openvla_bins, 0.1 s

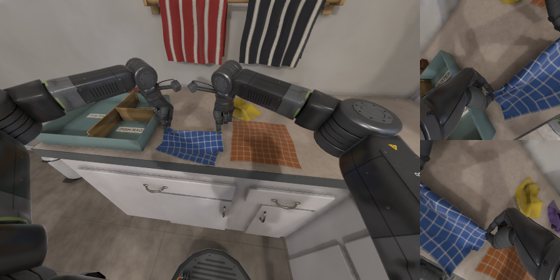R 35 -36 565, 0 92 38, 2 -38 92, 0, tips 15 43 123, 17 55 124, 6 45 63, -10 43 56, -22 42 51. L -181 -53 583, -8 92 39, -21 36 -91, 0, tips 13 -41 122, 17 -52 124, 7 -45 62, -11 -43 56, -22 -42 51. Base. Head 8 42. Camera 428, 0 -72 -70

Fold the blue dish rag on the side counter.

129 123 139 125 128 128 0 128 128 128 128 128 128 128 128 128 128 128 128 128 128 128 129 124 139 125 127 129 0 128 128 128 128 128 128 128 128 128 128 128 128 128 128 128 128 128 128 128 128
